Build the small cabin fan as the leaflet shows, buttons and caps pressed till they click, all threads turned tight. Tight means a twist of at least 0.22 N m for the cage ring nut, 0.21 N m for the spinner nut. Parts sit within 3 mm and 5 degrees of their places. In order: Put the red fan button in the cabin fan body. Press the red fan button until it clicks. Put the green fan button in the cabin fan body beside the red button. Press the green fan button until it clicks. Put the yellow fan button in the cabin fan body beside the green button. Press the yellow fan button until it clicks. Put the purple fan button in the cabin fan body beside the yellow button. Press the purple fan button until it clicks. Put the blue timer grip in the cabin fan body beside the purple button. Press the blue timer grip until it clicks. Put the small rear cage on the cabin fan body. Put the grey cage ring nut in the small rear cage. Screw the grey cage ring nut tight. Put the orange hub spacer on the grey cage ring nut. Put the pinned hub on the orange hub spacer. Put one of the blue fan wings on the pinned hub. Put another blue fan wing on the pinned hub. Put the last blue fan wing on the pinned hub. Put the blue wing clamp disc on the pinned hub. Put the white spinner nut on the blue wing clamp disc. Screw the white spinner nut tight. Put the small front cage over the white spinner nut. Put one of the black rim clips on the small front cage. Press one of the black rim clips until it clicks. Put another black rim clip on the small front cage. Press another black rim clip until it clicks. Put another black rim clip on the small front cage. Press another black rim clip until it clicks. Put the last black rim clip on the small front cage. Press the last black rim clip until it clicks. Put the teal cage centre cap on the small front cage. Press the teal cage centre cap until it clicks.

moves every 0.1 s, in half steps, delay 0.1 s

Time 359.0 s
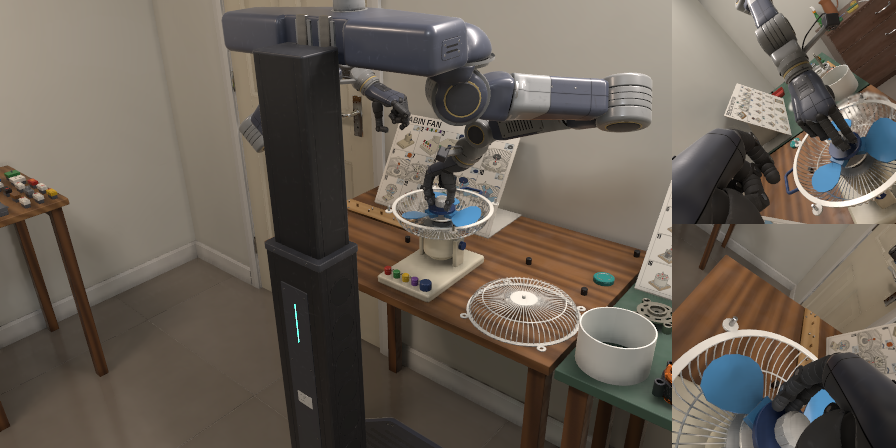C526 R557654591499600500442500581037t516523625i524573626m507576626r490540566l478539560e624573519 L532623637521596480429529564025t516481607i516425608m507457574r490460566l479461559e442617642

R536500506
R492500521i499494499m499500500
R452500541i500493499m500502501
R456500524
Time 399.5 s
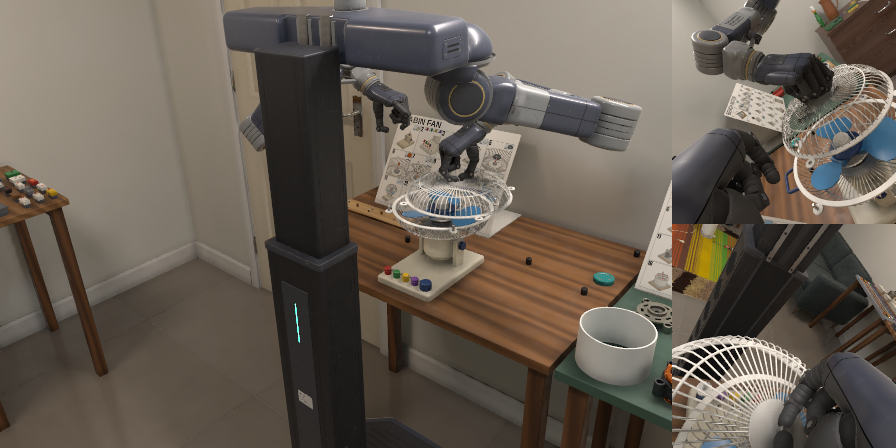C526 R559638584494600497404493473000t517535606i519553608m506545563r490542556l478542551e621589531 L532623637521596480429529564025t516481607i516425608m507457574r490460566l479461559e442617643

R474516546e488508553
R482520530
R490524513
R496520502
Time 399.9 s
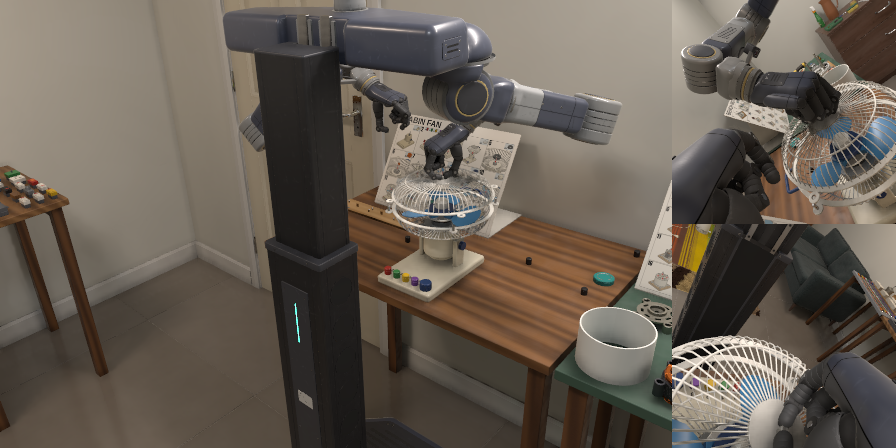C526 R554642594494600497404493473000t517535606i519553608m506545563r490542556l478542551e619592539 L532623637521596480429529564025t516481607i516425608m507457574r490460566l479461559e442617642

R499510498
hold
hold
hold
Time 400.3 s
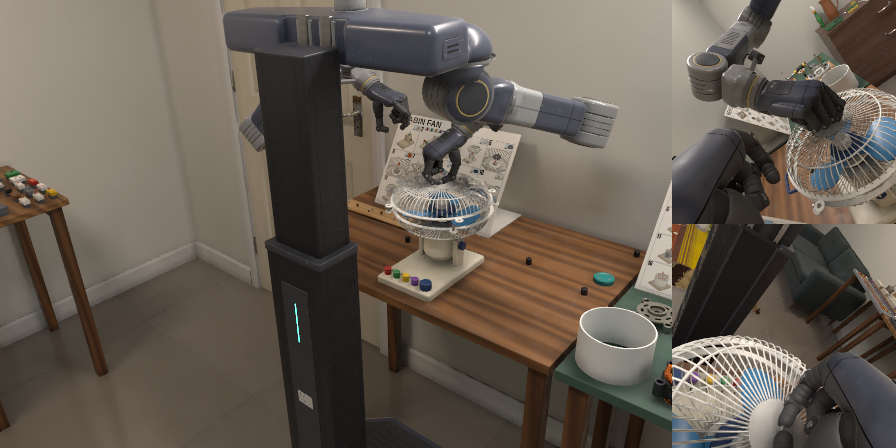C526 R554644594494600498404493473000t517535606i519553608m506545563r490542556l478542551e618593539 L532623637521596480429529564025t516481607i516425608m507457574r490460566l479461559e442617642

hold
R501498497
R503498497
hold
Rt504520487r500501500
R498498496
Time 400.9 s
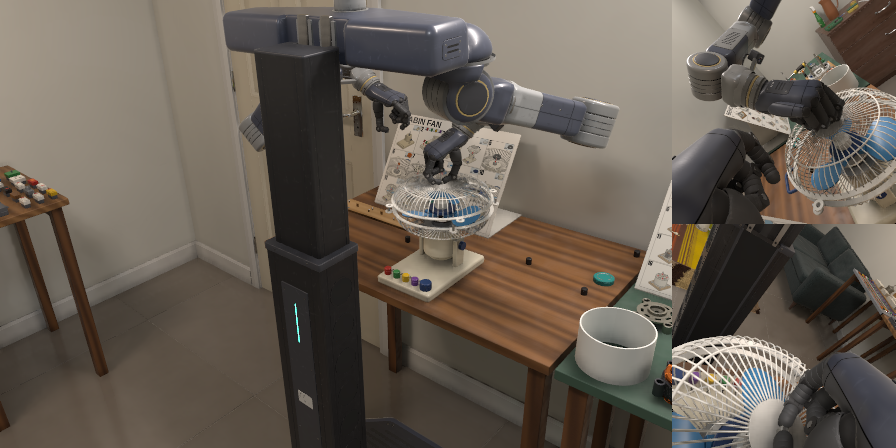C526 R555644594494600498404494473000t517535606i519553608m506545563r490543556l478542551e618593539 L532623637521596480429529564025t516481607i516425608m507457574r490460566l479461559e442617643

hold
R499498498500502500500
R499500498501506502500
R500502496501510502500
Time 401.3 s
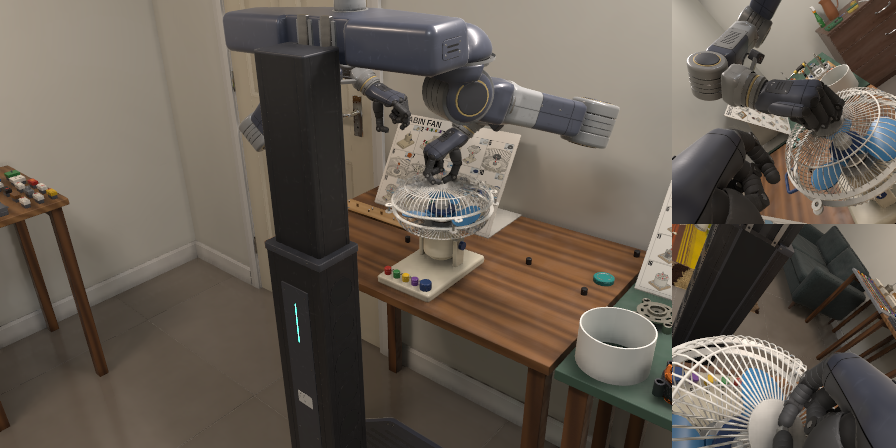C526 R554644594493600498403493475000t517535606i519553608m506545563r490543556l478542551e618593538 L532623637521596480429529564025t516481607i516425608m507457574r490460566l479461559e442617643

R500502496500512500500
R500500496500512500500
R500500496501510502500
R501500497501508502500
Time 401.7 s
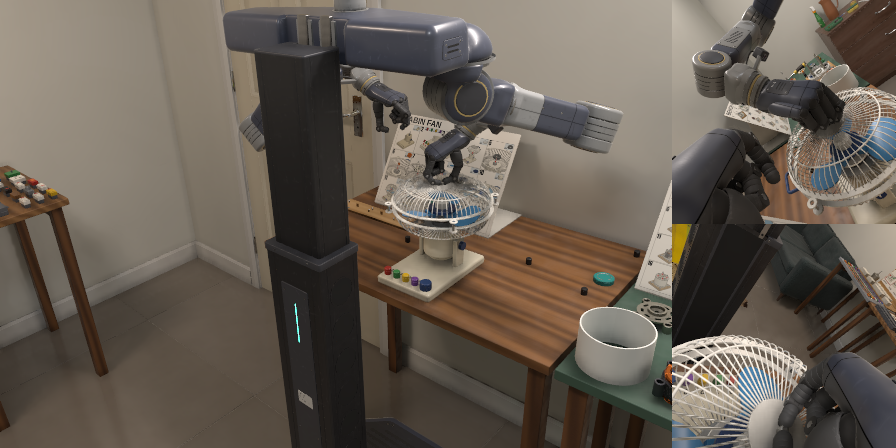C526 R555645593492600499402492484000t517535606i519553608m506545563r490543556l478542551e619594534 L532623637521596480429529564025t516481607i516425608m507457574r490460566l479461559e442617643

hold
hold
R499500498500496500500
R499502498502494499500e501494506
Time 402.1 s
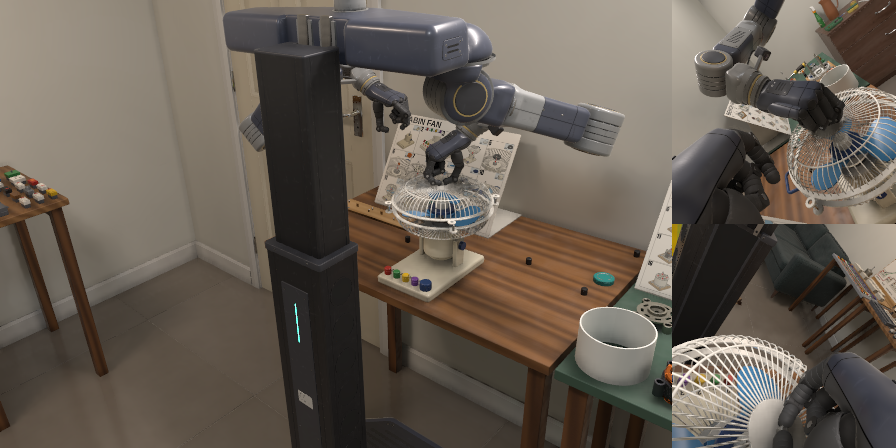C526 R555645593492600499402492484000t517535606i519553608m506545563r490543556l478542551e619595534 L532623637521596480429529564025t516481607i516425608m507457574r490460566l479461559e442617643

R499502498e502494504
R498502496
R498504496
R499506498
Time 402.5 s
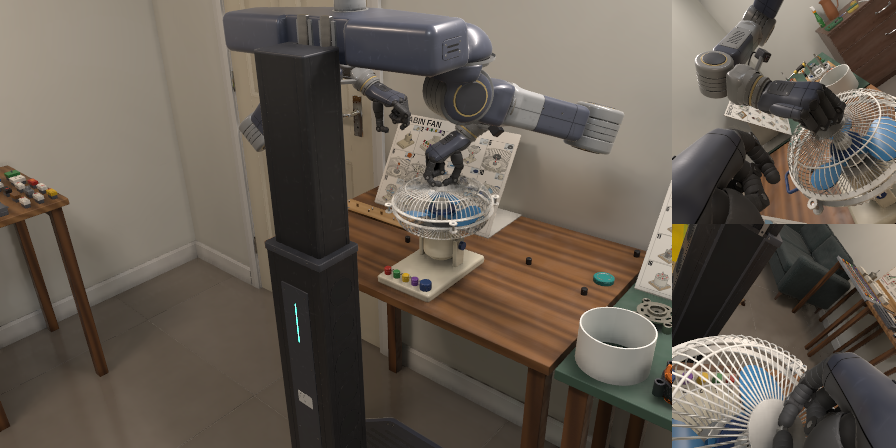C526 R555646593492600499402492483000t517535606i519553608m506545563r490543556l478542551e619594534 L532623637521596480429529564025t516481607i516425608m507457574r490460566l479461559e442617642

R499506498
R499504498
R499504498
R498506496
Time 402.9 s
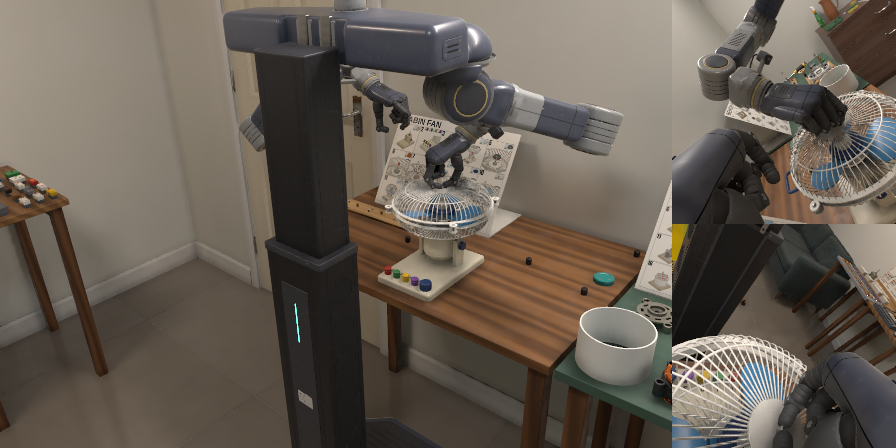C526 R555647594492600499402492483000t517535606i519553608m506545563r490543556l478542551e618595534 L532623637521596480429529564025t516481607i516425608m507457574r490460566l479461559e442617643

hold
hold
hold
R499502498
R499504498
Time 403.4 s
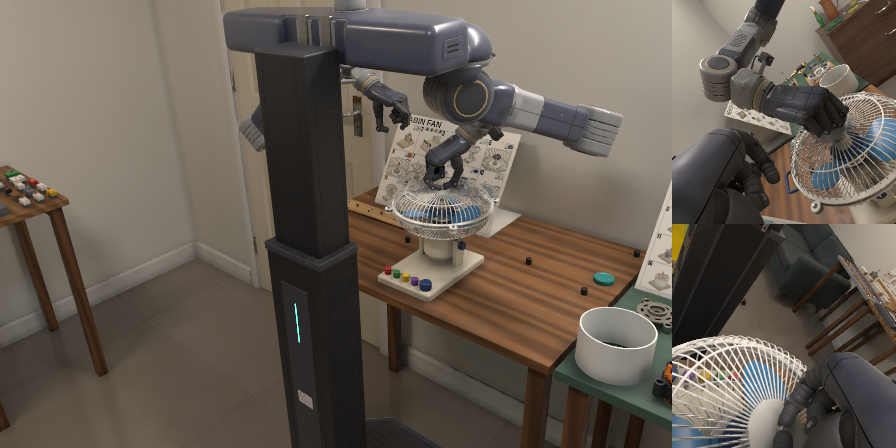C526 R555648593492600499402492483000t517535606i519553608m506545563r490543556l478542551e618595534 L532623637521596480429529564025t516481607i516425608m507457574r490460566l479461559e442617642

R499506498
R499504498t503515491i503486490
Rt501505497i501495497
Rt500499500i500501500
